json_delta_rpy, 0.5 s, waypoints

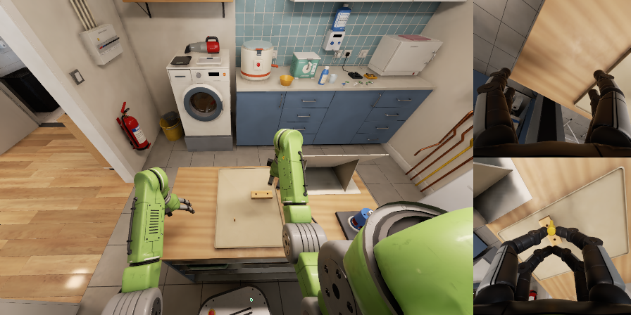R 480 -302 1020, 1 0 -100, -78 62 -1, 8, tips 18 -12 146, 18 12 145, -18 5 146, -18 -5 146. L 455 151 979, 0 0 -100, 31 -95 0, 126, tips 18 74 147, 18 -74 147, -18 -74 147, -18 74 147. Base. Camera 111 -21 1649, 66 -18 -73, -26 -97 0

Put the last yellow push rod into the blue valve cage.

{"right": {"position": {"x": -134.2, "y": -154.2, "z": 42.4}, "rotation": {"roll": 0.0, "pitch": 0.7, "yaw": 0.0}, "grip": 0.00, "thumb": {"thumb_x": 0.0, "thumb_y": 15.1, "thumb_z": -7.3}, "index": {"index_x": 0.0, "index_y": -21.9, "index_z": -11.4}, "middle": {"middle_x": 0.0, "middle_y": -23.2, "middle_z": -13.5}, "ring": {"ring_x": 0.0, "ring_y": 23.1, "ring_z": -13.4}}, "left": {"position": {"x": -0.2, "y": -0.2, "z": 0.3}, "rotation": {"roll": 0.0, "pitch": -0.1, "yaw": 0.0}}, "base": {"forward": 0.0, "left": 0.2, "turn_left": 0.0}}
